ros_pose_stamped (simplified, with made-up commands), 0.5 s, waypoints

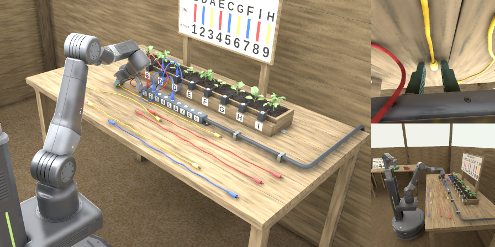R 605 329 17, 0 71 -71, -100 -1 0, 24. Base. Camera -504 -1163 866, 63 59 -50, 70 -71 4
pose: {position: {x: 0.6054, y: 0.3287, z: 0.0171}, orientation: {x: -0.656, y: 0.652, z: 0.270, w: 0.270}}
gripper: {position: 0.0239}
base: {forward: 0.0000, left: 0.0000, turn_left: 0.000}

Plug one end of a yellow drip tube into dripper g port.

pose: {position: {x: 0.6055, y: 0.3284, z: 0.0174}, orientation: {x: -0.655, y: 0.652, z: 0.270, w: 0.270}}
gripper: {position: 0.0000}
base: {forward: 0.0000, left: -0.0001, turn_left: 0.000}
